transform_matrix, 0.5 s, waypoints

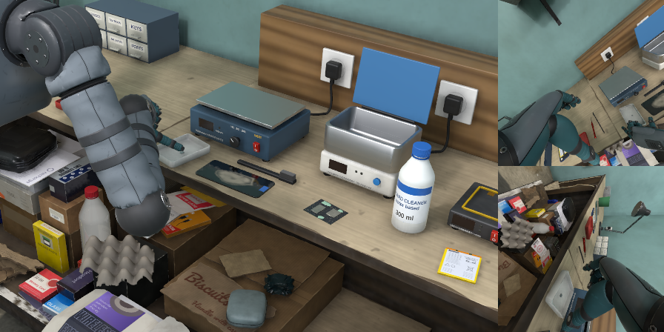R 391 -57 62, 74 -13 -66, 17 98 0, 72, tips 15 -12 123, 16 105 124, 6 44 74, -10 40 66, -22 39 60. L 381 37 367, 0 0 -100, -100 0 0, 96, tips 15 12 123, 21 -106 124, 4 -106 125, -13 -107 122, -28 -104 102. Camera -532 -940 746, 70 50 -51, 59 -81 3
right matrix: -0.654 0.173 0.736 0.391 0.119 0.985 -0.126 -0.057 -0.747 0.005 -0.665 0.062; gripper: 0.072; thumb: 0.015 -0.012 0.123; index: 0.016 0.105 0.124; middle: 0.006 0.044 0.074; ring: -0.010 0.040 0.066; little: -0.022 0.039 0.060
left matrix: 0.000 -1.000 -0.002 0.381 -1.000 0.000 0.001 0.037 -0.001 0.002 -1.000 0.367; gripper: 0.096; thumb: 0.015 0.012 0.123; index: 0.021 -0.106 0.124; middle: 0.004 -0.106 0.125; ring: -0.013 -0.107 0.122; little: -0.028 -0.104 0.102

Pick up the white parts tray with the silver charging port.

right matrix: -0.657 0.173 0.734 0.411 0.117 0.985 -0.127 -0.061 -0.745 0.003 -0.667 0.013; index: 0.016 0.106 0.124; middle: 0.006 0.043 0.075; little: -0.021 0.039 0.059
left matrix: 0.000 -1.000 -0.001 0.381 -1.000 0.000 0.000 0.037 0.000 0.001 -1.000 0.367
